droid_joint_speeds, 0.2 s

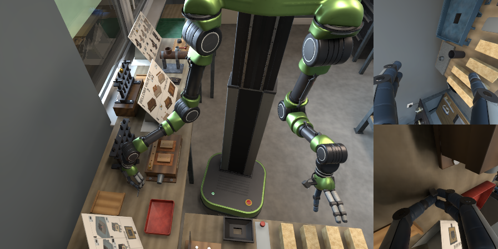R joints 43 8 71 0 -55 -127, 464 -485 25, 31 40 -86, -8 91 40, 0, tips 0 -8 144, 12 9 147, -12 5 145. L joints 21 -15 131 4 -100 3, 470 358 275, 78 28 -56, -50 -27 -83, 126, tips 0 75 145, 12 -74 147, -12 -74 147. Torso joints 772. Base. Camera 915 0 1214, -60 -23 -77, -29 96 -6

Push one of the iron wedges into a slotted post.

[0.00, 0.02, -0.06, 0.00, 0.04, 0.00, 1.00, 0.000, 0.000, 0.000, 0.000, 0.000, 0.000, 0.000, 0.000, 0.000, 0.00, 0.00, 0.00, 0.00, 0.00, 0.00, 0.00, 0.000, 0.000, 0.000, 0.000, 0.000, 0.000, 0.000, 0.000, 0.000, 0.000, 0.000, 0.000, 0.00]
